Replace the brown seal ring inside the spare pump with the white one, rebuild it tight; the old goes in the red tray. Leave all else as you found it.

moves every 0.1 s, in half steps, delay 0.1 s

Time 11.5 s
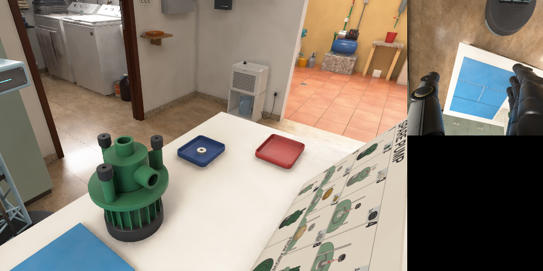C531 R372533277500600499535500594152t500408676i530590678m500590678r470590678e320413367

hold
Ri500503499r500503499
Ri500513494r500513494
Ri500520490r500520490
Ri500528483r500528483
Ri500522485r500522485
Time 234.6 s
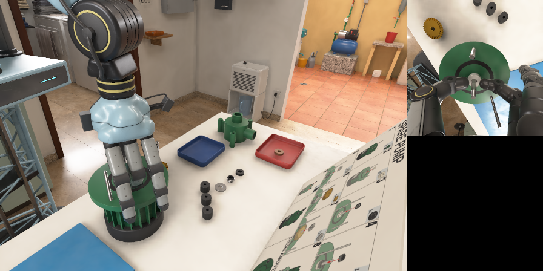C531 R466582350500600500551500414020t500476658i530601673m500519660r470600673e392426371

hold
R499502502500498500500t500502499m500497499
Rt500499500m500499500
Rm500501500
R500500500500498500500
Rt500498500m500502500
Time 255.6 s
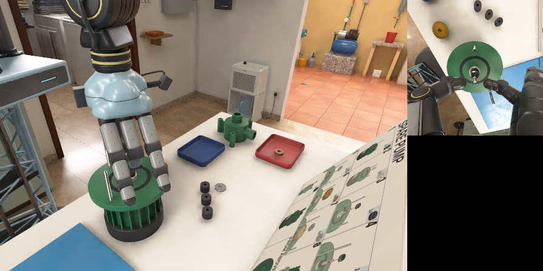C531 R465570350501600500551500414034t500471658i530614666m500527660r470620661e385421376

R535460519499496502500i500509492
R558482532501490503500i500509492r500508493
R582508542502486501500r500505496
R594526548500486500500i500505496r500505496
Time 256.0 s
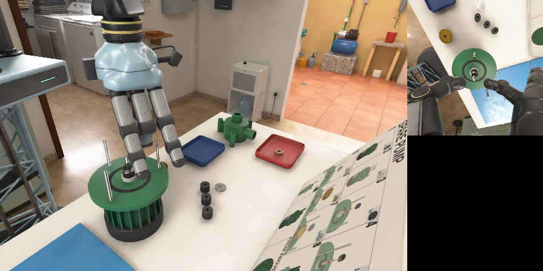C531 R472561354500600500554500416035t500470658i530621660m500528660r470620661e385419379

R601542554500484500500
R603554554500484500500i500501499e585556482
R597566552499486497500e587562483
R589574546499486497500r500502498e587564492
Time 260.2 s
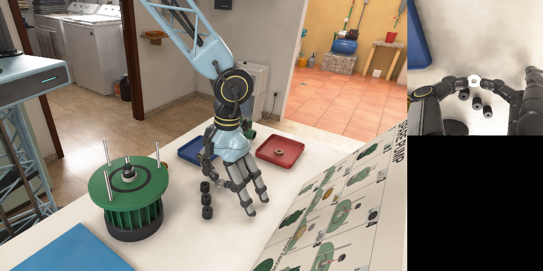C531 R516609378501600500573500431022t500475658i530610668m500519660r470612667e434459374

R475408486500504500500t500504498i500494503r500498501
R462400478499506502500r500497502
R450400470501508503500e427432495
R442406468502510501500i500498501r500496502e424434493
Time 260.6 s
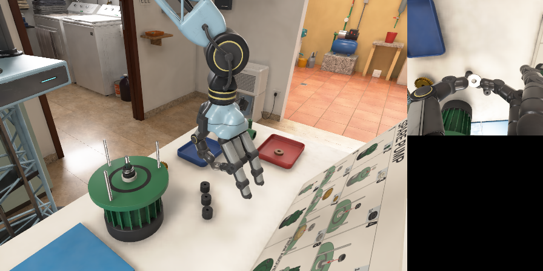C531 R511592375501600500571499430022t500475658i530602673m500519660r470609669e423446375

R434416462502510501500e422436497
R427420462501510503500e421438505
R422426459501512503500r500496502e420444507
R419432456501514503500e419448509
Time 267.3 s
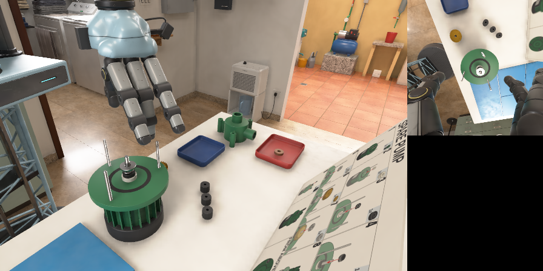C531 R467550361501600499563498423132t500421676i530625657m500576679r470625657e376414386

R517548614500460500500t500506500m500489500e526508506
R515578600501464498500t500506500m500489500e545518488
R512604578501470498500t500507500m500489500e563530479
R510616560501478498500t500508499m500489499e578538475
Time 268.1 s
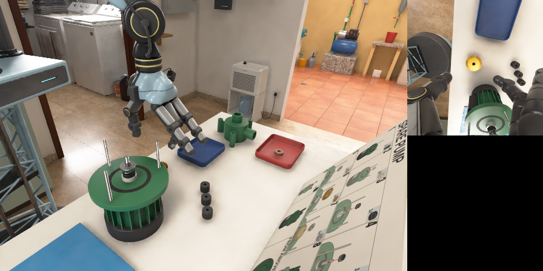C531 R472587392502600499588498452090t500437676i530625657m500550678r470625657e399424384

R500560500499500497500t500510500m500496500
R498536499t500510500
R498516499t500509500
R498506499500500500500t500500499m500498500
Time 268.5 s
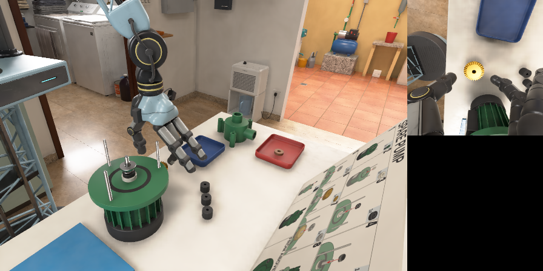C531 R472598393503600499588497453075t500447676i530625657m500545678r470625657e409431383

R501500498t500502499i500498502m500493499r500496504
Rt500502500i500500499m500499500r500500501
Rt500501500m500499500
Rt500505500i500499501m500497500r500499500
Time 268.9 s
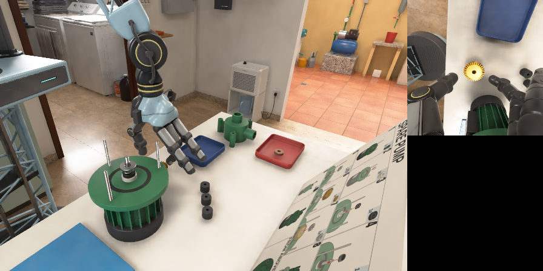C531 R472598393503600499588497453068t500450676i530623659m500541678r470624658e410431383

R500506500t500503500i500503497m500502500r500501499
R500518500t500503500i500503497r500503497
R500530500i500504496r500503497
R500538500i500505496r500504496
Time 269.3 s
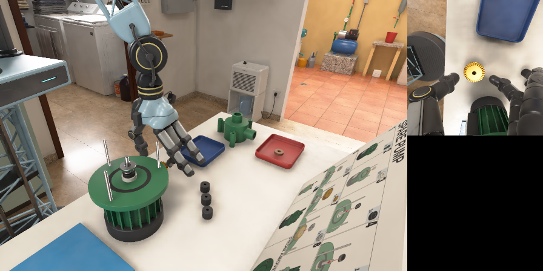C531 R472601393503600499588497453067t500453676i530620661m500543678r470622660e411432383

R499536502i500505496r500504496
R500528500i500504496r500503497
R500516500i500501499
Ri500501499r500503497
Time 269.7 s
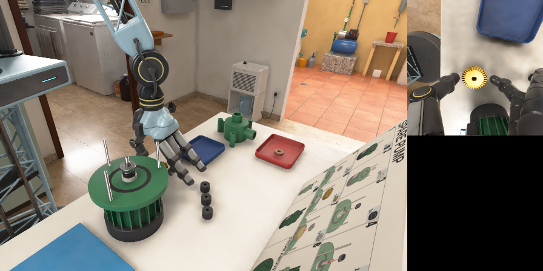C531 R472608393502600499588497453067t500453676i530623658m500543678r470621661e416436383

R500500500i500503497r500503497
Ri500503497
Rr500503497
Rt500503500i500502498m500497500r500505495
Rt500505500m500495500r500506495
hold
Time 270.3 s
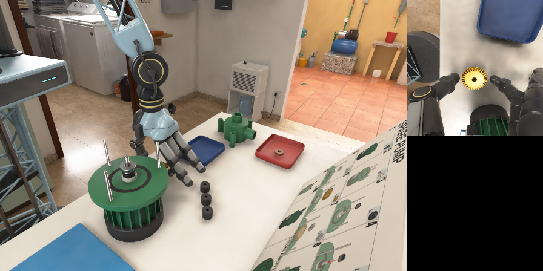C531 R472608393503600499588497453067t500453676i530622659m500543678r470619662e417437383

Rt500505500m500495500
Rt500505500m500495500
Rt500505500m500495500
Rt500499500m500495500
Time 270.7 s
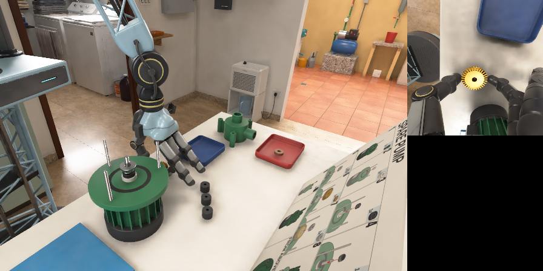C531 R472608393503600499588497453056t500458676i530622660m500537678r470624658e417437383

Rt500502500
Rt500506499i500499500m500491498r500497502
Rt500511498i500495504m500486496r500493506
R500496500i500493506r500490508
R500488500t500511498i500494505m500485497r500492506
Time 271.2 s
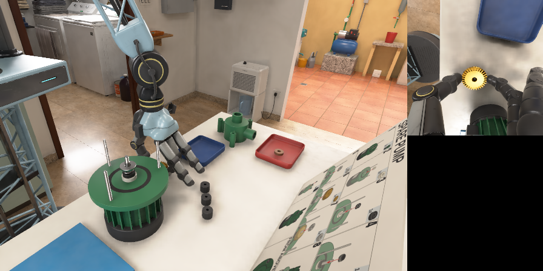C531 R472608393503600499588497453052t500460676i530617663m500535678r470619662e417437383

R500480500i500495503r500494504
R498472499i500496503r500498502
R498456499i500498501
R499434497
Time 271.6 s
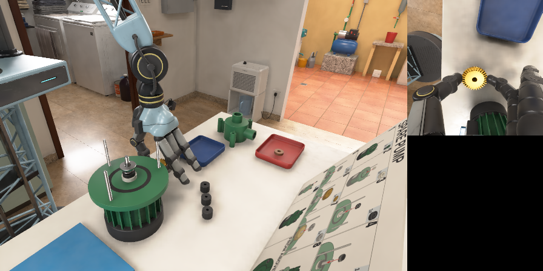C531 R472604393503600499588497453052t500460676i530607671m500535678r470607671e414435383

R498412490m500485496r500499500e434458491
R497398483500498500500i500497502r500497502
R497392472500494500500i500495503r500495503
R495394463502492501500
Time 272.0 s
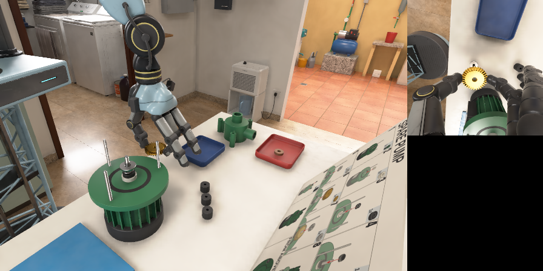C531 R472588391503600498588496453052t500460676i530608670m500535678r470607671e401426383

R492400450501492503500
R491408434501490503500i500498501r500498501
R488420422502486501500
R487434410502484501500i500498501r500498501
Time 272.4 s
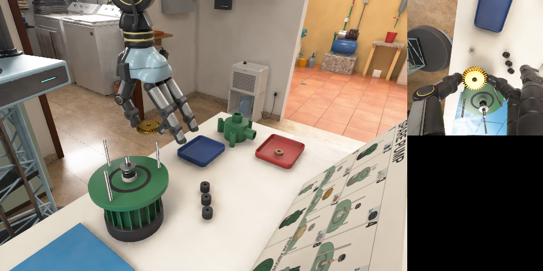C531 R470567381503600499591497459052t500460676i530603673m500535678r470603673e385418384

R485454400499482502500e461496471
R485476396499482502500
R486500407500484500500i500498501r500498501
R489518429500488500500
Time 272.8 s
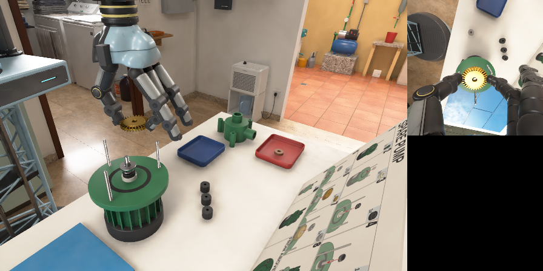C531 R467556361503600499596497471052t500460676i530601674m500535678r470602674e376416378

R493526457500492500500
R497522479
R499512493i500498501r500498500
R498504499
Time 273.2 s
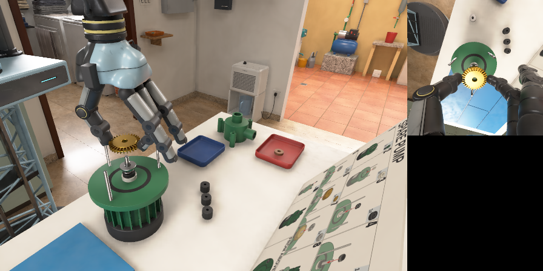C531 R466561350503600500597497477052t500460676i530600674m500535678r470600674e376419371

Rr500498501
R500500500r500496502
hold
R501504503
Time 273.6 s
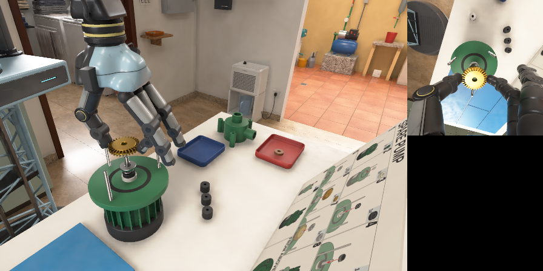C531 R465562350503600500597497477052t500460676i530599675m500535678r470597675e376419371

R501512503
R501518503
R499520502
R499518502
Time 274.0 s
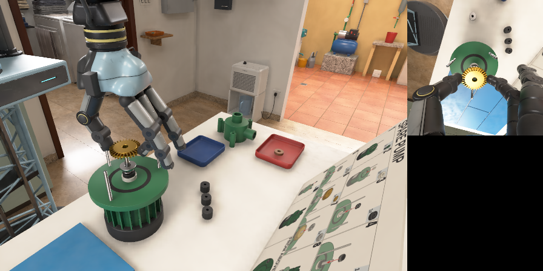C531 R466564351503600500597497477052t500460676i530599675m500535678r470595677e378420370

R498516499
R500520500
R500526500
R500524500
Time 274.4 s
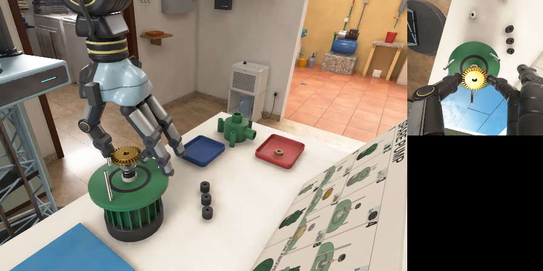C531 R466568351503600500597497477052t500460676i530599675m500535678r470594677e380421369

R500516500
R500508500
hold
hold
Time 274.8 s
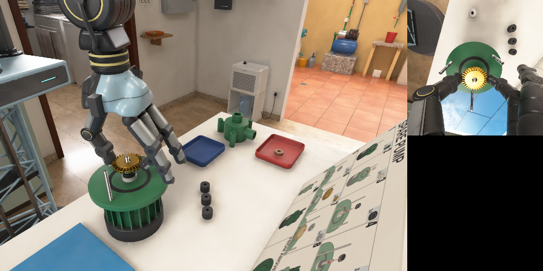C531 R466572351503600500597497477052t500460676i530599675m500535678r470594677e382423367

hold
Rt500508499m500489498
Rt500503499m500496499
R500500500500498500500t500499500m500501500
hold
Rt500499500
Rt500499500m500501500
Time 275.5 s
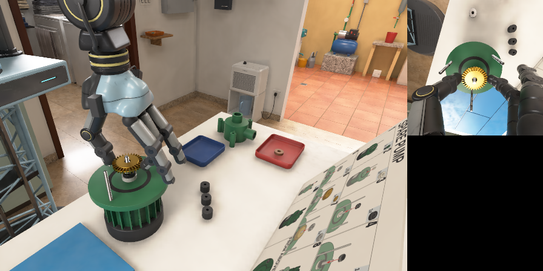C531 R466572351503600500597497478055t500458676i530599675m500537678r470594677e382423367

R499490502t500497500m500503500
R499478502500502500500t500493500i500509495m500508500r500510495
R500456500t500494500i500515491m500507500r500517491
R500438500t500497500i500520487r500519489
R500432509499502502500i500516488r500516489
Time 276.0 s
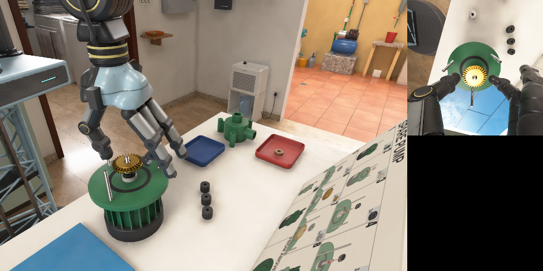C531 R466568351503600500597497477066t500454676i530606671m500543678r470603673e380421370

R503438521499504502500t500501500i500510492r500513490e475480530
R510462544500508500500i500505496r500510492
R511490567502512501500r500507494
R515524591501516503500i500505496
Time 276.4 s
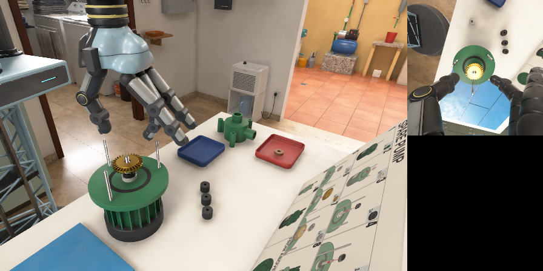C531 R466555355503600499597497474068t500453676i530619662m500544678r470621660e374417376

R516550602501518503500i500503497
R516572602499518502500r500501499
R514584593500516500500i500502498
R512598583500514500500i500504496
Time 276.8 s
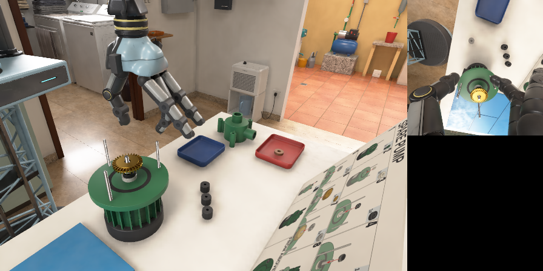C531 R469564375501600499593498462068t500454676i530622660m500544678r470624657e383418381

R510606569500512500500e583542497
R509608553500508500500e584548495
R505602536501506498500e580548498
R501584521501504498500e564538501
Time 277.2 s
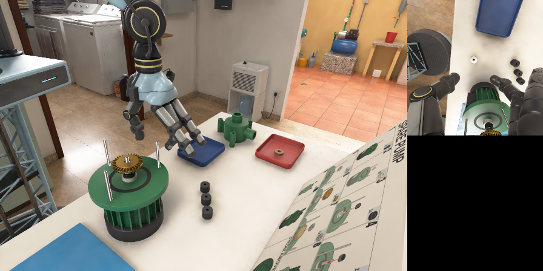C531 R472586390500600499589499454068t500454676i530622659m500544678r470624657e401426381

R499562511i500503497e546530501
R499536502e526518501
R498518499i500504496e513508501
Re504502502
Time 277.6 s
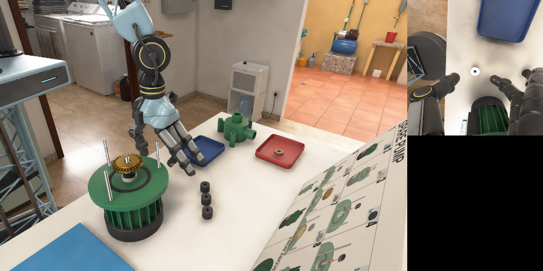C531 R472600393500600499588499452068t500454676i530621660m500544678r470624657e411433381

hold
hold
hold
R503512499503500504500t500502500i500503497m500498500
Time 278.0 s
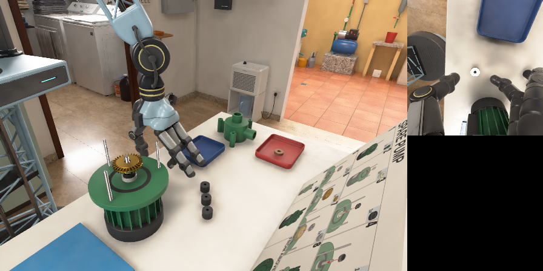C531 R472601393501600499588499453068t500454676i530621660m500544678r470624657e412433382

R504524497504500506500t500505500m500495500
R504534497t500509500m500491500
R502534501t500511500m500489500
R501528503t500512500m500488500
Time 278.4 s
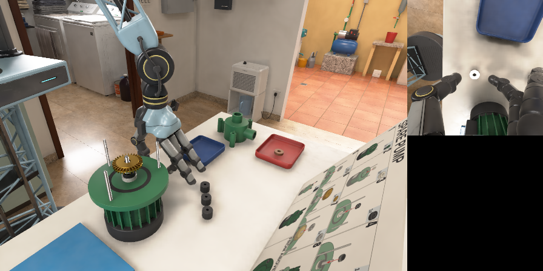C531 R473606393498600501588502453056t500459676i530620661m500538678r470624657e415437379

R500522500t500503499m500496499r500499501
Rt500506499i500501499m500491498r500495504
R497504501t500502500i500504496m500498501r500501500
Rt500501500m500500501r500501499
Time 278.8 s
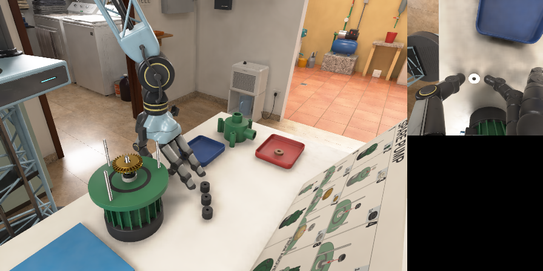C531 R473609393498600501588502453039t500467675i530620662m500529677r470622659e418440379

Rt500505499i500503497m500495499r500499501
Rt500506499i500499501m500493499r500493506
Rt500508498i500495504m500490497r500492506
Rt500508499i500494505m500490498r500492506
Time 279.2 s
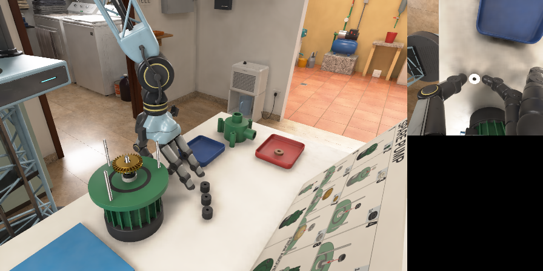C531 R473610393498600501588502453029t500471675i530618663m500524676r470620661e419440380

Rt500507498i500493505m500492498r500492506
Rt500506499i500494504m500494499r500492505
Rt500506499m500493499r500492505
R500498500t500506499r500492505
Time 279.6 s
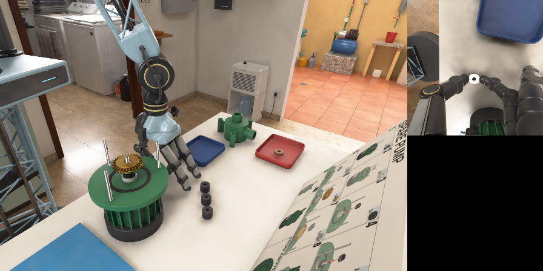C531 R472610393498600501588502453021t500475674i530607671m500519676r470610668e419440379

R501492498t500506499i500502498m500492498r500492505
R500486500t500507498m500491497r500492505
R500478500r500491504
R500470500500498500500i500505497m500490497r500494503
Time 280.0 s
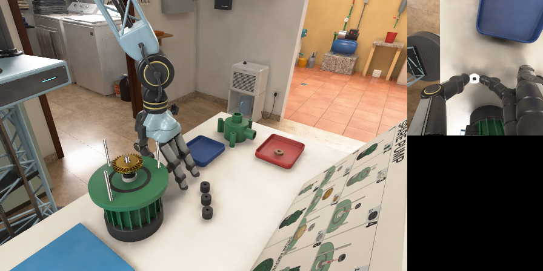C531 R473608393498600501588502452020t500476675i530602674m500519676r470601674e418439379

R500452496500492500500r500495502
R498434490500484500500
R497416479502464501500
R496408467502442501500
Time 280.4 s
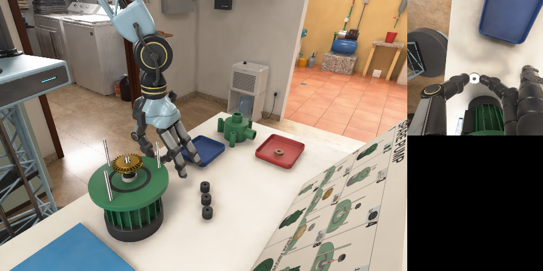C531 R472597391499600500592502460020t500476675i530607671m500519677r470595676e410433379

R493414457502428501500e424472456
R492424456501422503500e431482454
R492434455501420503500e441488457
R493442453501418503500e446492459
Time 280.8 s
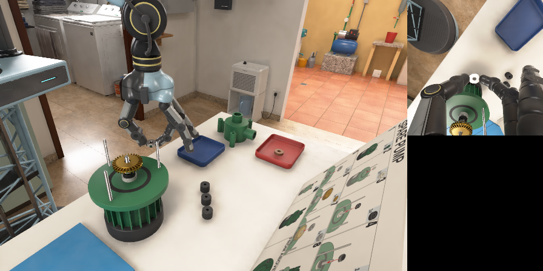C531 R471579383498600500599502512020t500476675i530608671m500519677r470594676e395427372

R492448452499416502500e448496460
R492454452499416502500
R492460452499416502500
R493464453499418502500
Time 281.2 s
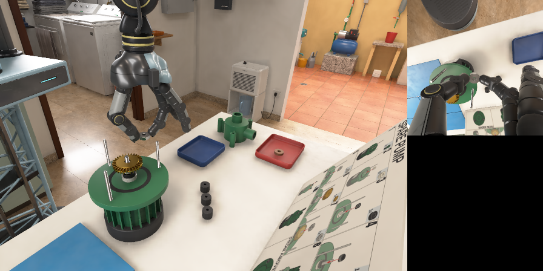C531 R469568373498600498575503566020t500476675i530608671m500519677r470594676e383426364

R491466454499418502500
R491468454500416500500e455514450
R492472452500414500500
R493478448500414500500
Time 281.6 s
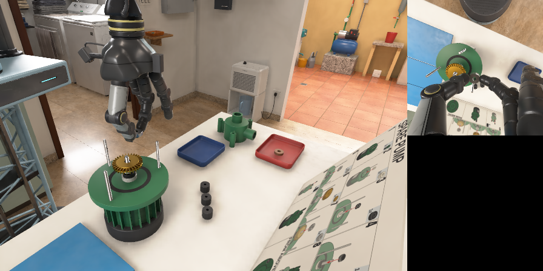C531 R467561364500600497523503597020t500476675i530608671m500519677r470594676e374427355

R492482452499414502500
R491492454497416501500e463534441
R492504456498424499500
R496512471500448500500
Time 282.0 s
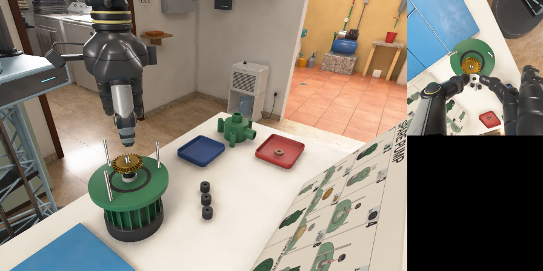C531 R466558354502600496462504592020t500476675i530608671m500519677r470594676e365432344

R499514488500476500500
hold
hold
R498500499
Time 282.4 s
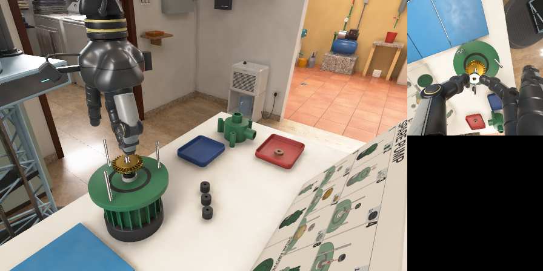C531 R465561351502600496447504585020t500476675i530608671m500519677r470594676e363437337

hold
hold
R499508502
R496516503
R496520503t500507499m500489496
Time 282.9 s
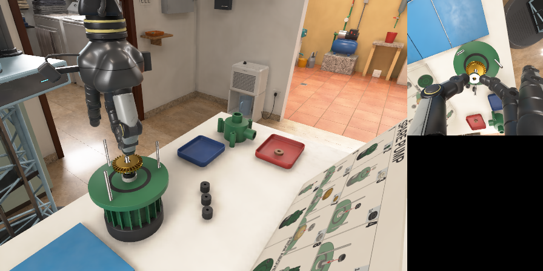C531 R465561351502600496447504585020t500476675i530608671m500519677r470594676e363437338

R497518501
R500514500
R500510500
R500506500
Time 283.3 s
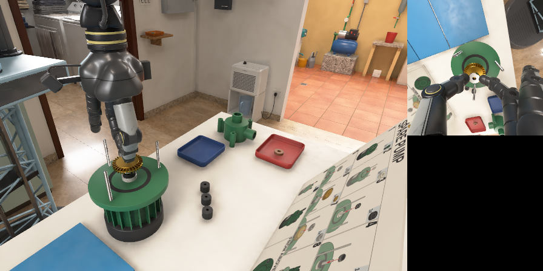C531 R465565351502600496447504585020t500476676i530608671m500519676r470594676e364438337

R500506500t500508497m500489496
hold
hold
hold
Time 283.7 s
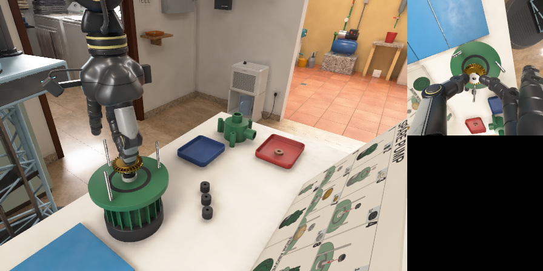C531 R465566351502600496447504585020t500476676i530608671m500518676r470594676e365438336

R500504500
R500510500500506500500t500510497m500486495
R502508501502538501500
R502502501502576501500e520478533
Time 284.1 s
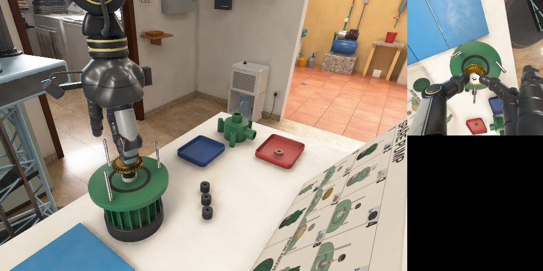C531 R465568351502600496451504587019t500476676i530608671m500519676r470594676e365439336

R502502501504596502500
R500502500504598500500
R500502500504598500500
R500502500504598500500e518478537
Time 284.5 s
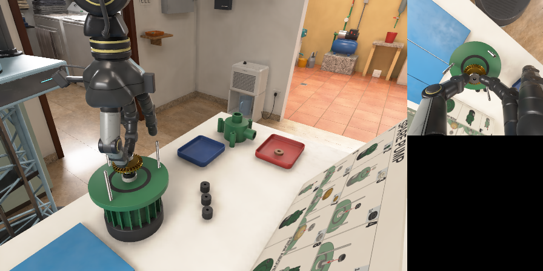C531 R465567351500600498516502599019t500476676i530608671m500519677r470594676e369433344

R500502500503598499500
R500502500502598501500
R500502500500598500500e520478542
R500502500500598500500
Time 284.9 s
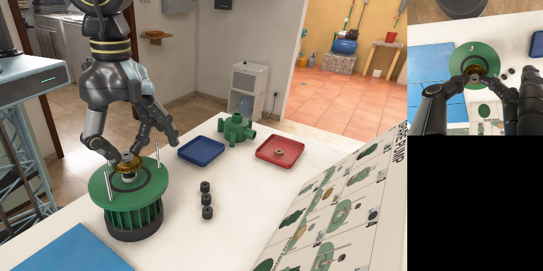C531 R465567351500600500576500565019t500476676i530608671m500519677r470594676e373428353

R500502500500598500500
R500502500500598500500
R500502500500598500500e517486539
R498502499500598500500
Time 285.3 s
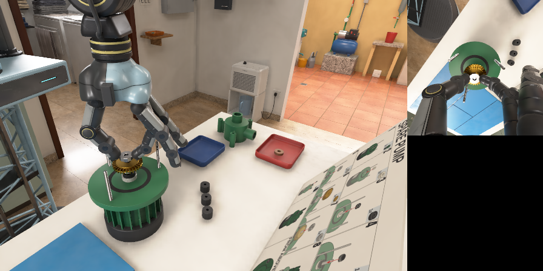C531 R466567351500600500600500499019t500477675i530608671m500519677r470594676e378424362

R498502499500598500500
R497502501500598500500
R497502501500598500500e516492532
R497502501500598500500
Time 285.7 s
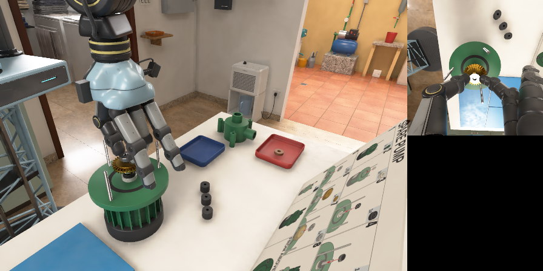C531 R465567350500600501575500434019t500477675i530608671m500519677r470594676e381421370

R497502501499598502500
R497502501499598502500
R497502501497598501500e514494526
R497502501498598499500
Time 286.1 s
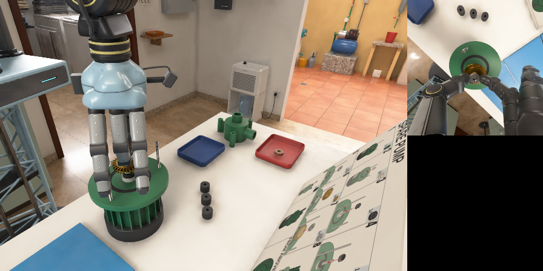C531 R465567350500600500513500401019t500477675i530608671m500519677r470594676e385420377

R497502501500596500500m500484494
R497502501500596500500
R497502501499598502500
R496502503499598502500
